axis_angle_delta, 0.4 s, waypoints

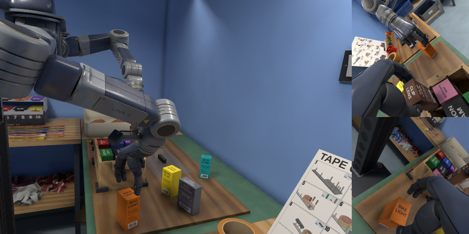R 297 -322 137, 0 1 -100, -31 95 0, 68, tips 15 5 124, 24 88 125, 7 89 126, -10 40 66, -21 39 60. L 365 -86 222, 4 -5 -100, 0 100 -5, 45, tips 15 -14 124, 23 -74 126, 6 -74 125, -10 -43 56, -22 -42 51. Base. Camera 172 -905 462, 38 90 -22, 92 -38 8

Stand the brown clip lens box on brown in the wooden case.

right position: 0.0 0.0 -3.4; rotation: -1.00 -0.09 0.01 0.4; gripper: 6.8; thumb: 0.0 -0.1 0.0; index: 0.0 0.0 0.0; middle: 0.0 0.0 0.0; ring: 0.0 0.0 0.0; little: 0.0 0.0 0.0
left position: 0.4 -0.5 -3.3; rotation: -0.48 0.77 -0.42 1.2; gripper: 3.0; thumb: 0.1 -1.1 -0.1; index: -0.1 0.6 -0.1; middle: 0.0 0.6 -0.1; ring: 0.0 0.0 0.0; little: 0.0 0.0 0.0
base: 0.0 0.0 0.0
